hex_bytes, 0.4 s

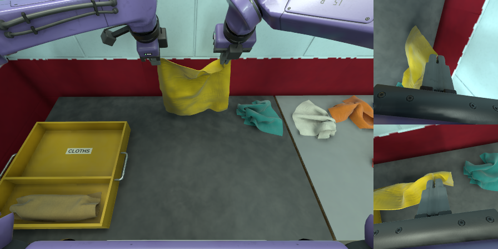R 115 311 470, -1 88 47, 100 0 2, 2. L -95 314 466, 0 90 43, -7 -43 90, 2. Base. Head 0 54. Camera 638, 0 81 58, 100 0 0

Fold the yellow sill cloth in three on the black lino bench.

82D8417767E8807824FD07E48487807C87F985FFFF800800800800800
